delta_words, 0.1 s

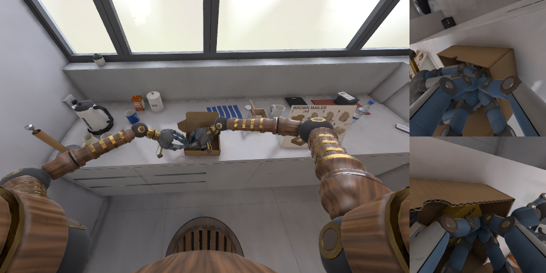R -89 773 536, -66 75 2, -65 -58 50, 0, tips 0 -6 177, 11 3 181, -2 12 180, -13 1 180. L -128 726 505, 76 64 12, -54 72 -44, 3, tips 0 12 179, 12 0 180, 0 -10 180, -11 1 180. Base. Head 0 52. Camera 827, 0 79 62, 100 0 0

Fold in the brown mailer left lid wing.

R down 7 tipaway 0t500501499i493499496m500493495r506501497 L down 10 tipaway 0 close 3t500496498i494501496m500506496r506501496 B500500500
